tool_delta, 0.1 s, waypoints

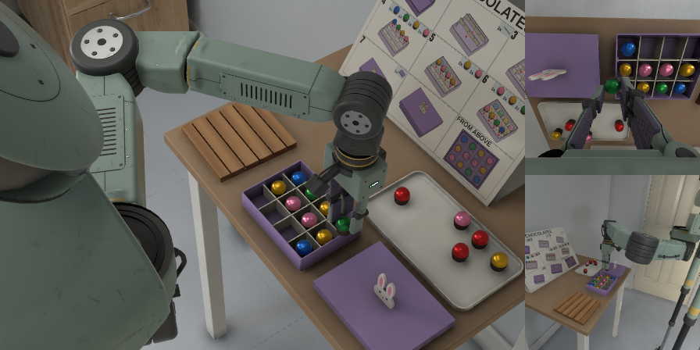R 133 961 724, 1 100 0, -58 0 82, 25. Base. Camera 1054, 0 76 64, 100 0 0

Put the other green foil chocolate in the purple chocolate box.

R548559505500501500498 B499500500
